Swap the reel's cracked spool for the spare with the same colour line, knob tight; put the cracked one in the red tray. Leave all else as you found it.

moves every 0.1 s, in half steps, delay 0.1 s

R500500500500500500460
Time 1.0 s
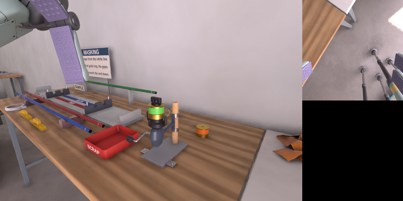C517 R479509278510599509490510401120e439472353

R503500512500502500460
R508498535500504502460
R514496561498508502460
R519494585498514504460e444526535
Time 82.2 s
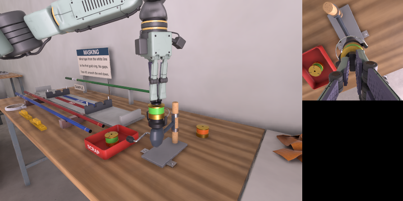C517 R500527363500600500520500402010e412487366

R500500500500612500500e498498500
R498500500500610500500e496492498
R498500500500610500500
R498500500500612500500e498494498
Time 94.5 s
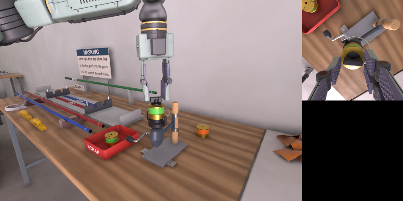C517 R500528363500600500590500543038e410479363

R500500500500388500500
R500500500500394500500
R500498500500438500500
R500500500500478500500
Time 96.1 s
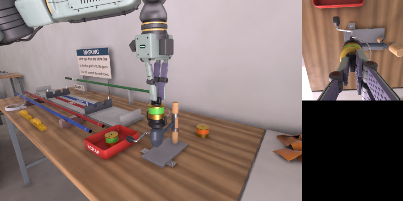C517 R500528363500600500575500566010e410480364

R500498500500618500500
R500498500500618500500
R500498500500616500500
R500498500500616500500e500506502
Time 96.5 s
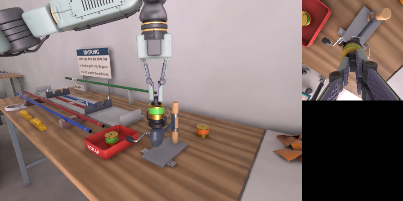C517 R500528363500600500599500484010e412486366

R498498500500616500500
R498498500500620500500e500506502
R498498500500618500500e498492498
R498498500500618500500
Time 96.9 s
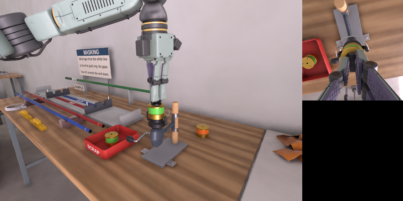C517 R500528363500600500550500414010e412488367

R500498500500616500500e502508502
R500498500500618500500e498494498
R500498500500618500500
R498498500500620500500e500500500
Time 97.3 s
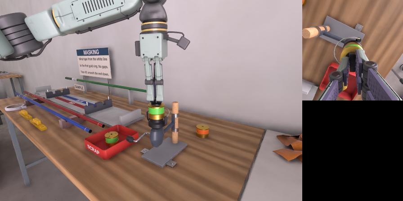C517 R500528363500600500465500406010e412488366

R498498500500620500500e498492498
R498498500502618500500
R500498500502618500500e500500500
R500500500500616500500e498494498
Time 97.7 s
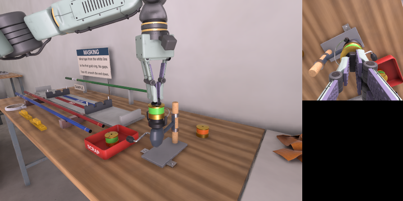C517 R500528363500600500405500470010e412489367

R500500500500618500500
R500500500500616500500e498494498
R500498500502618500500
R500500500502618500500
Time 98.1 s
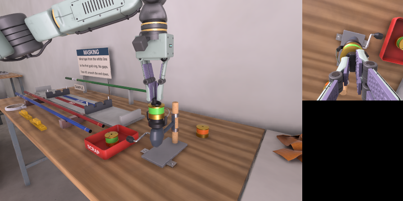C517 R500528363500600500416500555010e412488366

R500500500500610500500
R500500500500568500500
R500498500500522500500
R500498500500504500500
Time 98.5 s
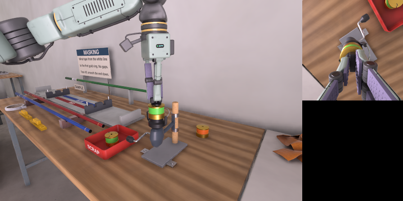C517 R500528363500600500476500597010e413491367

hold
R500498500500498500528
R500498500500494500500
R500500500500486500500
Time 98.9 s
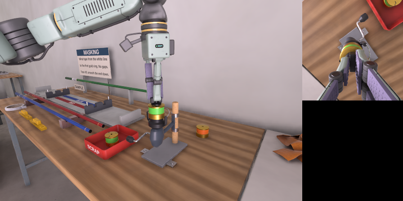C517 R500528363500600500476500597011e413491367

R500502500500464500500
R500500500500442500500
R500500500500420500500e494476494
R500500500500402500500
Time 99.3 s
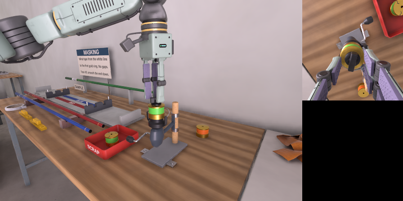C517 R500528363500600500445500583038e412488366

R498500500500396500500
R500500500498394500500
R500500500498392500500
R500500500500394500500
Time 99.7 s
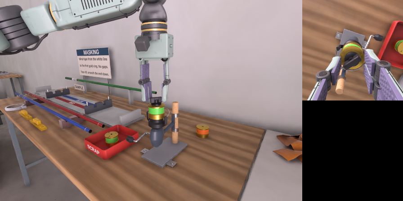C517 R500528363500600500404500528038e411484365

R500500500500394500500
R500498500500392498500e496484494
R500500500500394500500e498496498
R500500500500392500500e500494498
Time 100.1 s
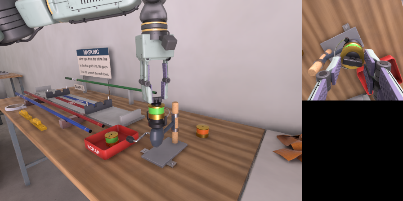C517 R500528363500600500414500449038e410479363

R500500500500390500500e500502502
R500498500500402500500
R500500500500440500500
hold
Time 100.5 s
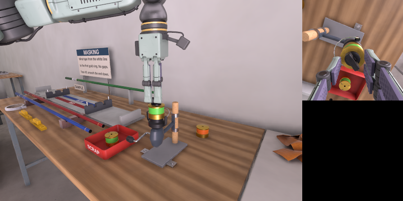C517 R500528363500600500476500403038e410478363

hold
R500500500500500500500
hold
R500500500
R500500500500500500469
R500500500500502500500
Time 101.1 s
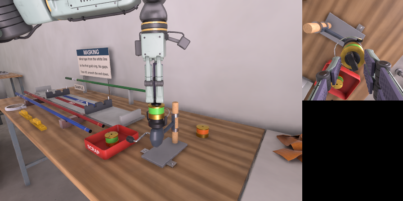C517 R500528363500600500486500401038e410477363

R500500500500506500500
R500500500500510500500
R500500500500516500500
R500500502500532500500
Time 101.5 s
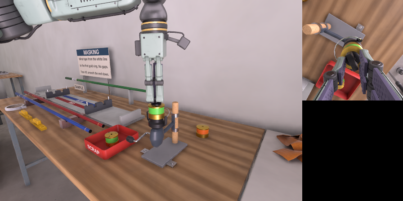C517 R500528363500600500481500402018e410478363

R500500500500546500500
R500500500500550500500
R500500500500548500500
R500500500500542500500
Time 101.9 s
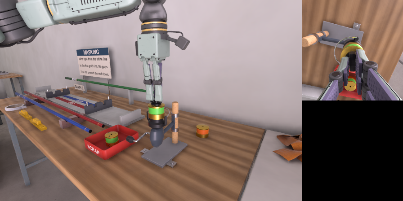C517 R500528363500600500449500414010e411481364

R500500500500534500500
R500500500500528500500
R500500500500524500500
R500500500500514500500
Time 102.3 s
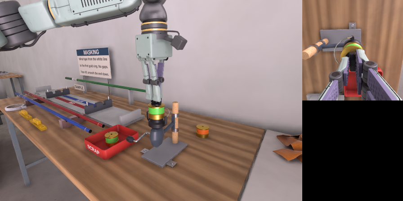C517 R500528363500600500431500428010e411483365

hold
hold
R500500500500504500540
R500500500500504500540
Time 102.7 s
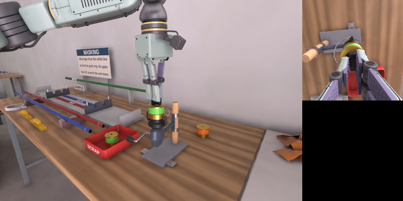C517 R500528363500600500429500430010e411483365

R500500500500504500540
R500500500500502500540
R500500500500500500540
hold
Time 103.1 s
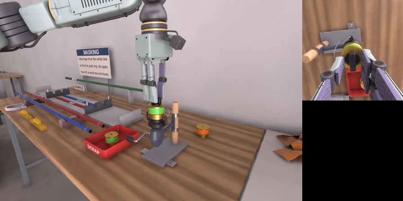C517 R500528363500600500428500431033e411483365

hold
hold
hold
hold
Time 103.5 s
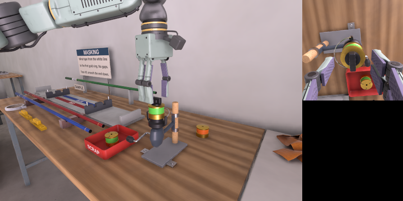C517 R500528363500600500428500431060e411483365

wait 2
R500490500
R500476500
R496458496
R489440489
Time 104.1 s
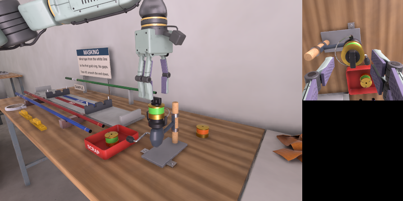C517 R500523363500600500428500431060e411480364

R479438479
R468450468
R466466468
R473480476
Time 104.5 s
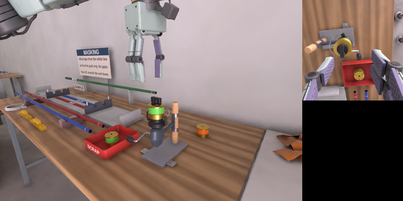C517 R494512357500600500428500431060e406475362

R487490487
hold
hold
hold
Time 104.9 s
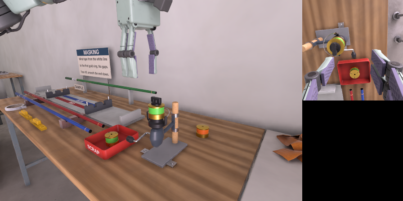C517 R492510355500600500428500431060e405474361

hold
hold
hold
hold
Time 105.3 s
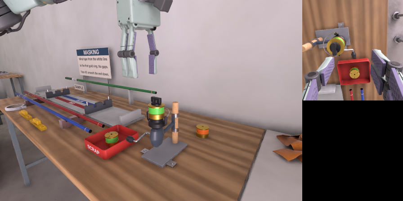C517 R492510356500600500428500431060e405474361

hold
hold
hold
hold
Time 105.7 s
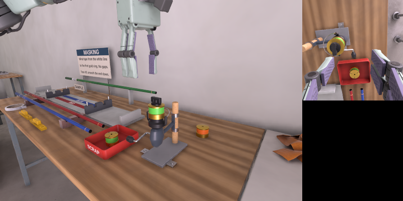C517 R492510356500600500428500431060e405474361

done
